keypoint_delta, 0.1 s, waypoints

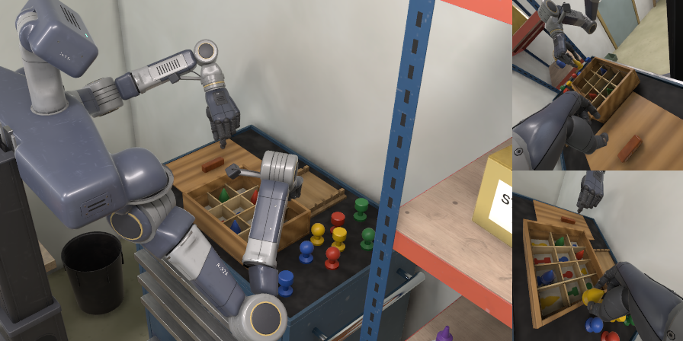R 52 958 1174, 1 100 2, 15 -3 99, 13, tips 15 28 125, 15 68 126, 7 44 64, -10 42 57, -22 41 52. L -98 960 1476, 2 100 -2, -41 2 91, 18, tips 15 -24 124, 15 -70 125, 6 -43 74, -10 -40 66, -22 -39 59. Base. Camera 1090, 0 58 81, 100 0 0

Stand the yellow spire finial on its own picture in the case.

R456515495501500512497501487t501509498i501491498m500500500r501499501l500500500 L495502509495500501503499495t500500500i500500500m500500500r500500500l500500500 B500500500
